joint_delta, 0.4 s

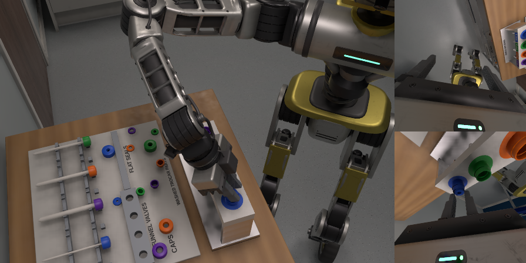R joints 113 55 -116 103 -52 66 -64, 423 -170 167, -9 49 -87, -98 -17 0, 21. L joints 151 40 -109 108 140 -98 64, 307 149 382, 0 0 -100, 0 -100 0, 110. Torso joints 422. Base. Camera 848 -81 910, -57 -23 -79, -37 93 0

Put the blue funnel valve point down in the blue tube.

R498499501499499499500498 B500500500
